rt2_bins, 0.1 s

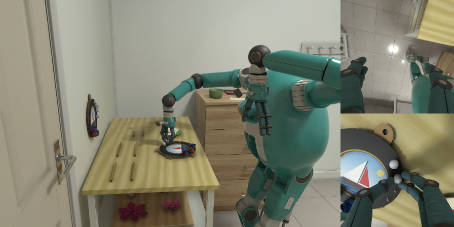R 490 -269 33, 0 0 -100, 43 -90 0, 10, tips 0 -14 145, 12 17 147, -12 9 146. L 307 321 314, -1 0 -100, 0 -100 0, 126, tips 0 75 145, 12 -74 147, -12 -74 147. Base. Camera 786 1139 619, -20 -94 -28, -98 21 0

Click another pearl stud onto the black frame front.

0 128 128 127 128 128 128 237 128 125 128 128 130 128 128 130 128 128 128 128 128 128 128 0 128 128 128 128 128 128 128 128 128 128 128 128
